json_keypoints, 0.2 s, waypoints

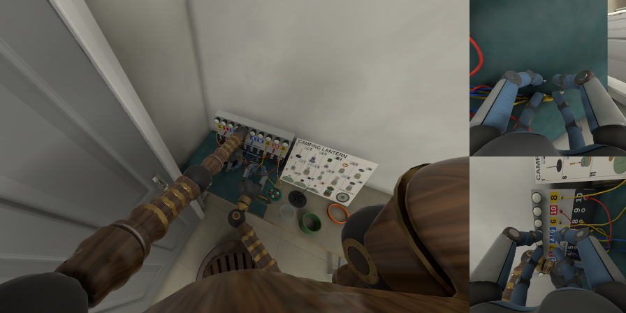R 511 -223 215, 81 -59 0, 42 57 -71, 36, tips 0 -27 179, 28 0 179, 0 28 179, -28 0 179. L 670 -71 32, -16 33 -93, -92 29 26, 39, tips 0 28 179, 28 0 178, -1 -31 177, -28 0 179. Base. Head -10 54. Camera 105 -15 946, 57 -11 -81, -18 -98 0
{"right": {"points": [414.0, -151.6, 215.2, 499.2, -238.5, 234.5, 522.4, -206.7, 195.2], "thumb": [0.0, -27.5, 179.1], "index": [27.6, 0.3, 179.0], "middle": [0.1, 27.7, 178.9], "ring": [-27.8, 0.4, 178.8]}, "left": {"points": [689.4, -111.4, 143.7, 643.1, -62.8, 40.0, 697.3, -79.8, 24.5], "thumb": [0.0, 27.8, 178.7], "index": [28.1, 0.2, 178.4], "middle": [-0.6, -30.7, 176.7], "ring": [-27.5, -0.1, 178.8]}, "base": [0.0, 0.0, 0.000], "head": [-0.183, 0.948]}

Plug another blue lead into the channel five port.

{"right": {"points": [414.3, -151.2, 214.9, 499.5, -237.9, 234.2, 522.6, -206.3, 195.1], "thumb": [0.0, -27.6, 179.1], "index": [28.2, 0.3, 179.0], "middle": [0.1, 27.3, 178.9], "ring": [-27.9, 0.4, 178.8]}, "left": {"points": [698.3, -112.8, 161.4, 656.2, -65.8, 56.3, 702.0, -80.2, 43.3], "thumb": [0.0, 23.1, 178.6], "index": [23.9, 0.2, 178.4], "middle": [0.3, -24.7, 178.7], "ring": [-23.3, -0.1, 178.5]}, "base": [-0.3, -0.3, 0.000], "head": [-0.182, 0.947]}
